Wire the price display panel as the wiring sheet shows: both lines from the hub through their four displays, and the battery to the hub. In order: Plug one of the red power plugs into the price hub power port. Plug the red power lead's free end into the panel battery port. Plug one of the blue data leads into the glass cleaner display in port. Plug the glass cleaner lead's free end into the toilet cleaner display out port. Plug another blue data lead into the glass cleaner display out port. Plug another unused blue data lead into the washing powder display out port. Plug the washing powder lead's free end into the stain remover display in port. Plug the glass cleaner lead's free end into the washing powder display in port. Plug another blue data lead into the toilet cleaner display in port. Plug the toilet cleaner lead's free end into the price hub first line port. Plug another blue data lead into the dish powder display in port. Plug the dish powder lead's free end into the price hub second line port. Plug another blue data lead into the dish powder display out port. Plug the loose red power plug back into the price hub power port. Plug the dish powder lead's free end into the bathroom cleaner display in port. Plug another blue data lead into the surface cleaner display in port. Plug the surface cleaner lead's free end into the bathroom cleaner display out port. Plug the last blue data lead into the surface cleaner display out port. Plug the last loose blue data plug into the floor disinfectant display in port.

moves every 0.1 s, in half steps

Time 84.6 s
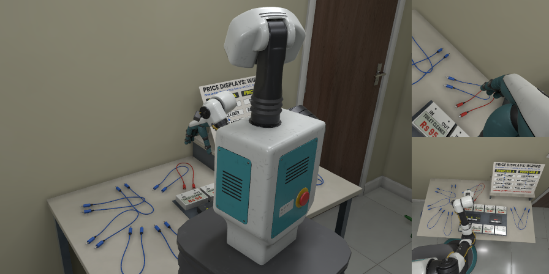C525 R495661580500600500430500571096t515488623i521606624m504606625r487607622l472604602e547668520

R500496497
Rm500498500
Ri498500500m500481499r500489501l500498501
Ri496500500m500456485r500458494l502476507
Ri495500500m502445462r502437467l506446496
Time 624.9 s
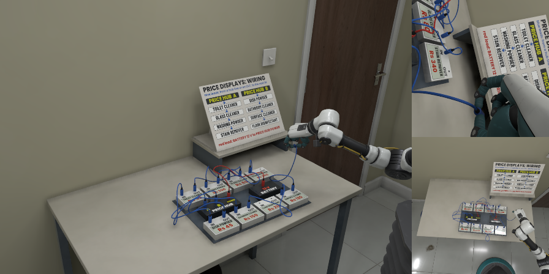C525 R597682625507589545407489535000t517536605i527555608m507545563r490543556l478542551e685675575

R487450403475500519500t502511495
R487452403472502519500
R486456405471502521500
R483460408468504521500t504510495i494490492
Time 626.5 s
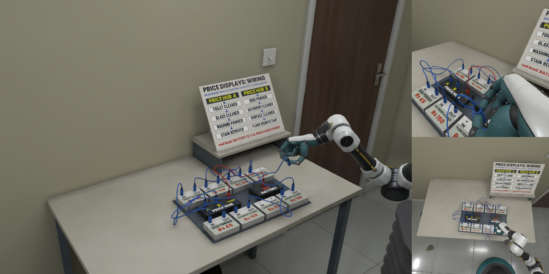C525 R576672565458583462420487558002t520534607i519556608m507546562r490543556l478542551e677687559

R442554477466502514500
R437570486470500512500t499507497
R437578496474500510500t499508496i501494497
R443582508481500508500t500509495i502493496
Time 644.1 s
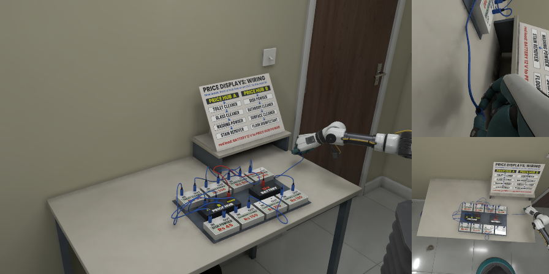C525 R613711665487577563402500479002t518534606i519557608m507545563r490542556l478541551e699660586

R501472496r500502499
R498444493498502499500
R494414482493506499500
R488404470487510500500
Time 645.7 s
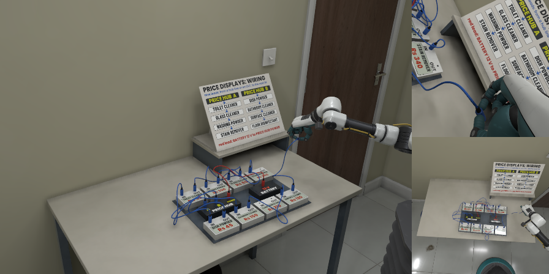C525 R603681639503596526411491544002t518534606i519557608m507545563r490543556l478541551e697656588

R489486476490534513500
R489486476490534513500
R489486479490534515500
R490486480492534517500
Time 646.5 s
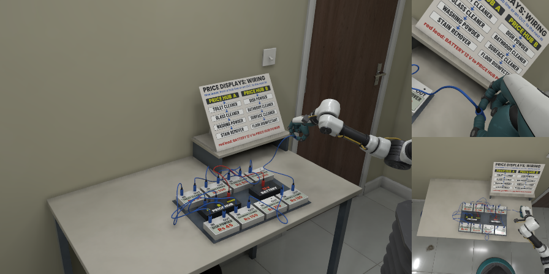C525 R599676631489598514448482584002t518534606i519557608m507545563r490543556l478541551e686668581

R495484483495532519500
R497484485495532519500
R498484486497532520500
R498484486497530520500
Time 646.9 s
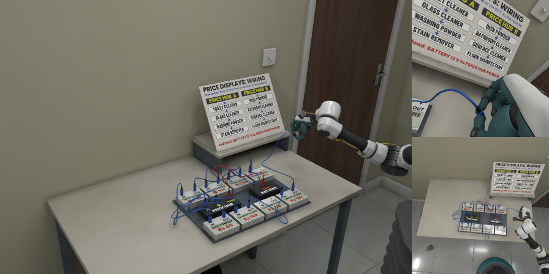C525 R597674629480597515469479593002t518534606i519557608m507545563r490543556l478541551e682672577

R500484487497530523500
R501482488497530523500
R503484487497530523500
R503482487497530523500
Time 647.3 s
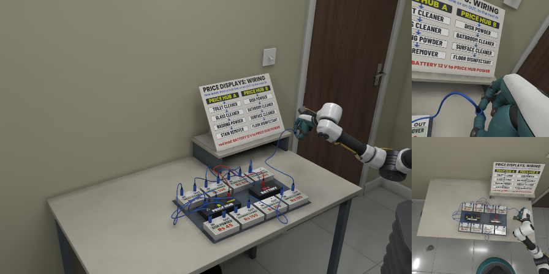C525 R597670626466592519497479598002t518534606i519557608m507545563r490543556l478541551e680676574

R504484488497530523500t501504499
R507482488499530524500
R507484488499530524500
R510484487499528524500
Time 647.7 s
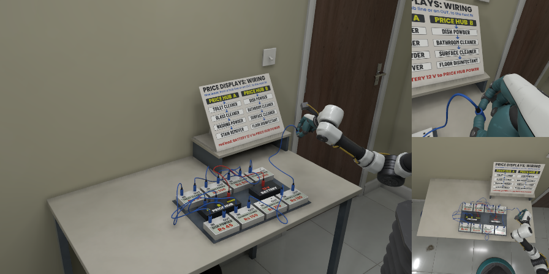C525 R598667625455585526521482596002t518534606i519557608m507545563r490543556l478541551e677679570

R511484489500528526500t501505498i501494496
R513484487500528526500
R513484487500528526500
R514484488500528526500
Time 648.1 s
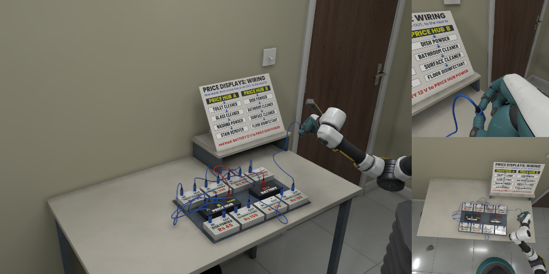C525 R600664623446576536543488589002t518534606i519557608m507545563r490543556l478541551e675682566

R516486490501526524500
R516488490500522523500
R513490490501518518500
R512490491500514516500
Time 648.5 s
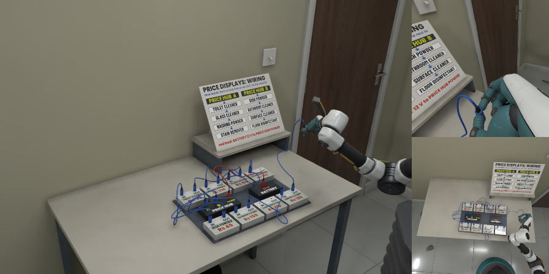C525 R603662622441567545558496582002t518534606i519557608m507545563r490543556l478541551e675684564

R505494494501508508500
R502496497
hold
hold
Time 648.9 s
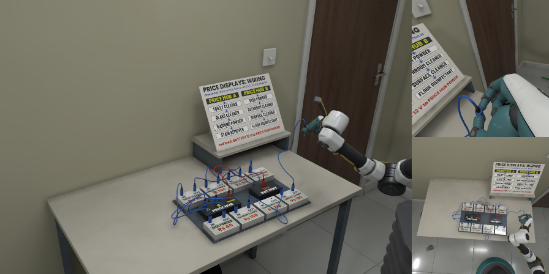C525 R603662622441566547560497580002t518534606i519557608m507545563r490543556l478541551e675684563

B501503502
B505513508
B510527516
B514540523
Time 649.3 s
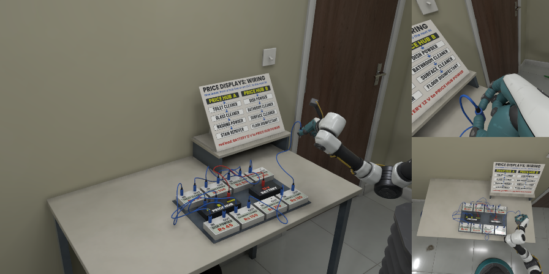C525 R598662616439566545558497582002t518534606i519557608m507545563r490543556l478541551e669684558

B517550529
B518555532
B518557533
B517553531
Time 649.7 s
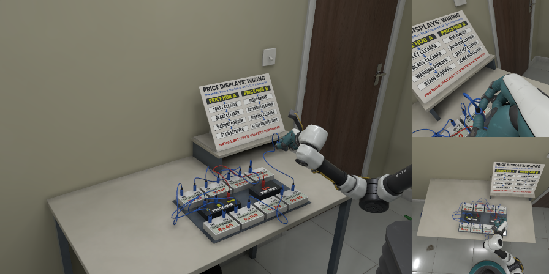C525 R567662582435566539549497587002t518534606i519557608m507545563r490543556l478541551e648684536

B515544526
B511532519
B506519511
hold
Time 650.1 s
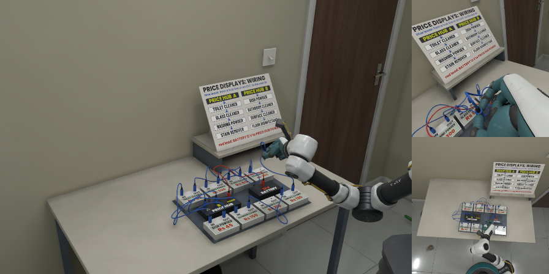C525 R555662566434566536545496589002t518534606i519557608m507545563r490543556l478541551e637684523

hold
hold
hold
hold
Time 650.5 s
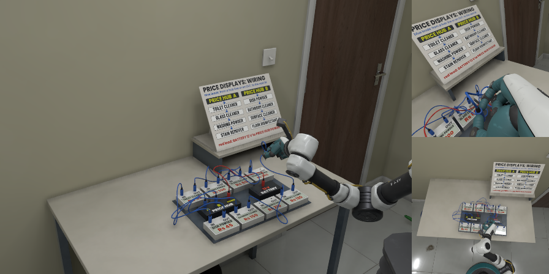C525 R556662568433566535545497589002t518534606i519557608m507545563r490543556l478541551e636684522

hold
hold
hold
hold
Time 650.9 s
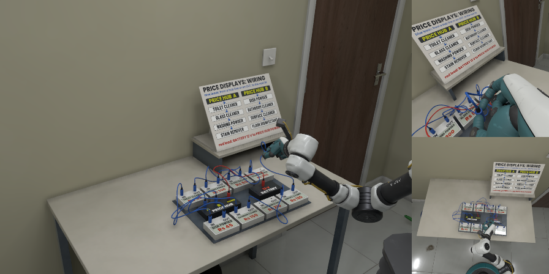C525 R555662567433566536545497589002t518534606i519557608m507545563r490543556l478541551e636684522

hold
hold
R500516497
R498538499
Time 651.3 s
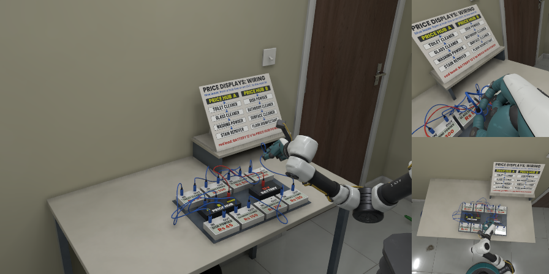C525 R555665567434566536545497589002t518534606i519557608m507545563r490543556l478541551e637684521

R497562500499502502500
R496574499
R497580500500502503500
R498582499500502503500
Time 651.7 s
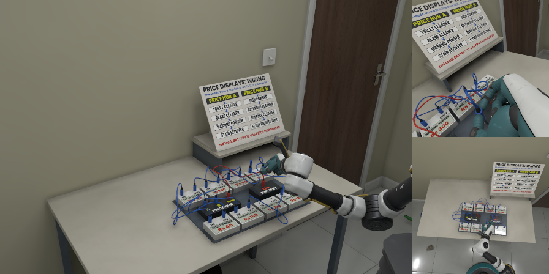C525 R554678568433565536546498589002t518534606i519557608m507545563r490543556l478541551e643689517

R498582499
R498580499
R501572498
R501562498
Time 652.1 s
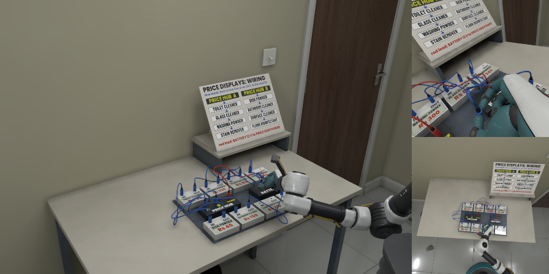C525 R554697568433565536546498589002t518534606i519557608m507545563r490543556l478541551e648692512

R501548498
R500534497
R500518497
hold
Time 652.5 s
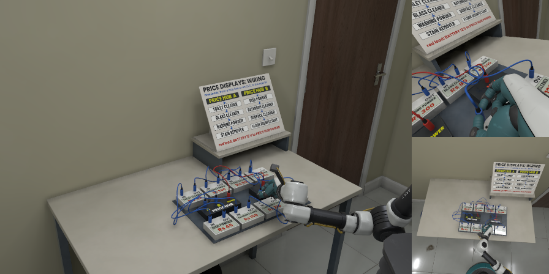C525 R554704568433565536546498589002t518534606i519557608m507545563r490543556l478541551e649694509

R501496498
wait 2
R503508500
R502518501503500500500
R502520501
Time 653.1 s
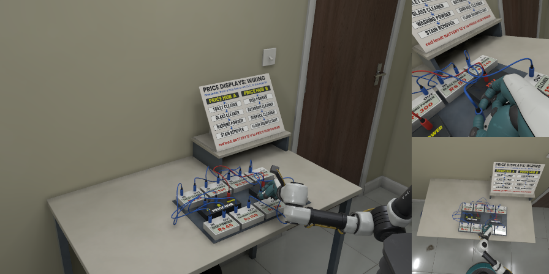C525 R554706568433565537546497589002t518534606i519557608m507545563r490543556l478541551e650694509

R500514500
R501510498
R501506498
R501506498
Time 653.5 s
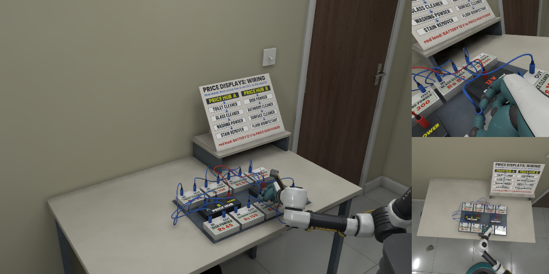C525 R554709568433564537546497589002t518534606i519557608m507545563r490543556l478541551e650694508

R500506497
hold
Rt499506498i500494498
hold
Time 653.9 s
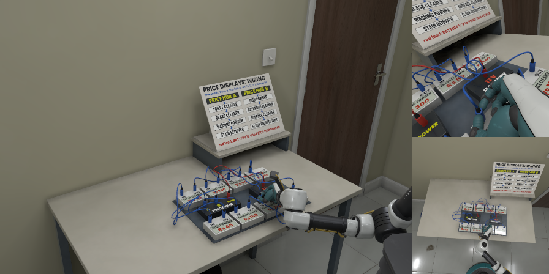C525 R554710568433564537546497589002t518534606i519557608m507545563r490543556l478541551e650695508

hold
R501498498
Rt501507496i502493496
R501498498498500493500t501512494i502489494m500500501r500500501
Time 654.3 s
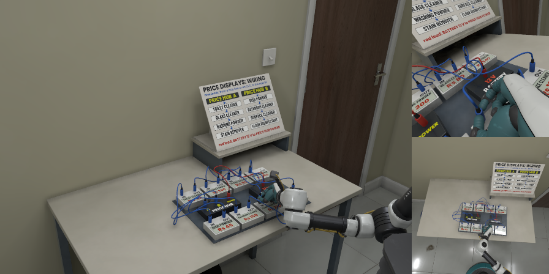C525 R554710568433564537546497589002t518534607i519557608m507545563r490543556l478541551e650694508

R502496497496502486500t502516491i503486491
R501498496492502484500t501514493i503487493
R501502496491500485500i503487492m500500499r500500499
R502506497493500489500t501514492
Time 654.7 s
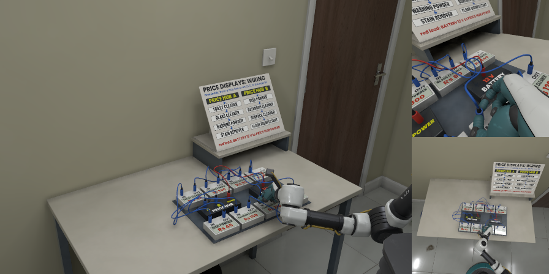C525 R555710568440572534547497588002t518534607i518557608m507545563r490543556l478541551e647694508

R502510497t501517490i503484490
R501516496500500497500t502519488i504482488
R500520497t502522486i505480486
R501524498t502524484i504478483
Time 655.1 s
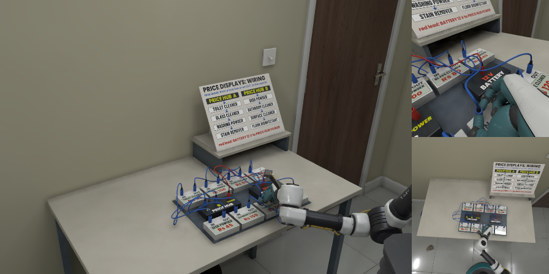C525 R555712568442574534547496588001t519535606i519557608m507545563r490543556l478541551e646694508

R501528498t503526482i506476481
R502528497t503527481
Rl500501500
R501518496
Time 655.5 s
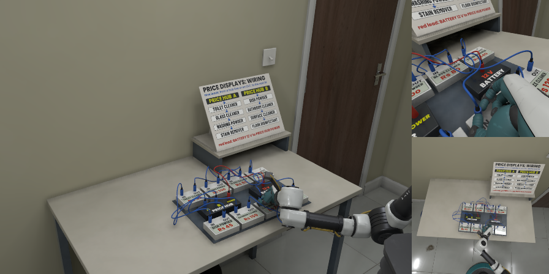C525 R555714568441573534546496588001t520535606i518557608m507545563r490543556l478542551e647694507

hold
R500518497
hold
R498512499
R498504499
R500498500
R500494500
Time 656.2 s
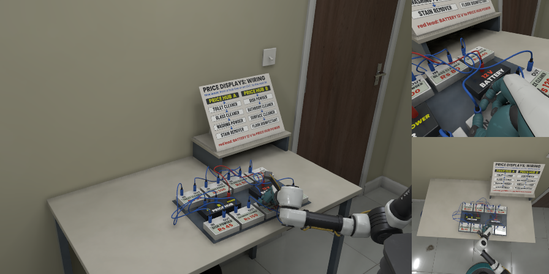C525 R555713568442574533546497588001t520535607i518557608m507545563r490543556l478542551e647694508

R500494500
R498494499i506475480
Rt501523484i505478483m500500502r500500501l501499501
Rt499511493i502490492m500499506r500500503l501498503
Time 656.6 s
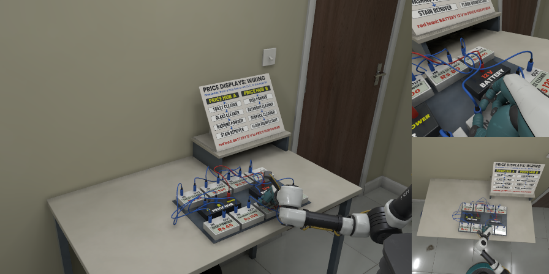C525 R555713568442574533547497588000t520536607i518557609m507545564r490543556l478541551e647694508

Rt498498499i500503498m500498508r500499506l500499505
Rt498494500i499507499m499500506r500497508l501498507
Rt498493501i499508500m499500503r500498506l500499505
Rt499495501m500500502r500498503l501499503
